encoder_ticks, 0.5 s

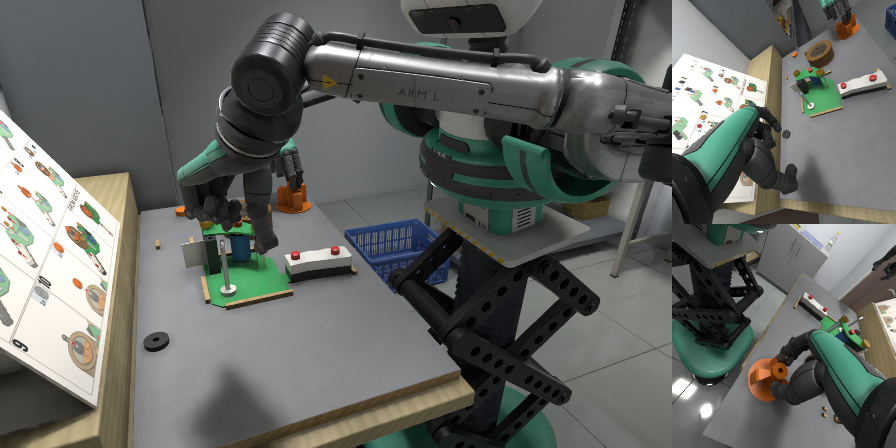R joints 130 96 -121 119 124 -83 -67, 331 -305 85, -12 0 -99, -2 100 1, 33, tips 15 22 124, 24 70 126, 6 71 126, -10 40 66, -21 39 60. L joints 129 59 -108 94 128 -66 -40, 526 199 212, 1 -1 -100, -35 94 -1, 37, tips 15 -11 113, 15 -83 114, 7 -44 74, -10 -40 66, -21 -39 60. Torso joints 212. Base. Camera 587 643 440, -33 -84 -43, -93 36 -1
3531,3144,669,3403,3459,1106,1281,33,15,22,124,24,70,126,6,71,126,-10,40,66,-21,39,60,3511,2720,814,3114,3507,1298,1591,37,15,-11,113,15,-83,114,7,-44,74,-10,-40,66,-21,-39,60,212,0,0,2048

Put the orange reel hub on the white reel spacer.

3528,3144,667,3403,3457,1110,1278,7,16,37,121,23,59,124,6,59,123,-10,40,64,-21,39,58,3511,2720,814,3114,3507,1298,1591,37,14,-11,113,15,-83,114,7,-44,75,-10,-40,65,-21,-39,59,212,0,0,2048
